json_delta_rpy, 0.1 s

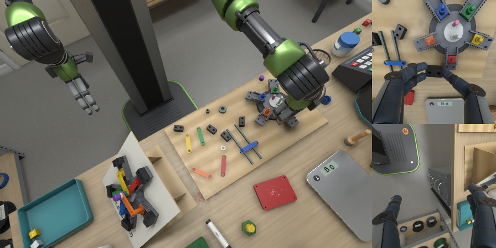R 192 -221 164, 29 0 -96, 96 0 29, 126, tips 0 -75 146, 12 74 147, -12 74 147. L 566 296 104, -1 -4 -100, 12 99 -4, 28, tips 0 23 145, 12 -21 147, -12 -22 147. Base. Camera 685 -86 697, -40 15 -90, 50 86 -8

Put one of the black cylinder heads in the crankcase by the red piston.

{"left": {"position": {"x": 3.7, "y": 8.6, "z": -9.7}, "rotation": {"roll": 0.3, "pitch": 0.0, "yaw": 1.2}, "grip": 0.11}}
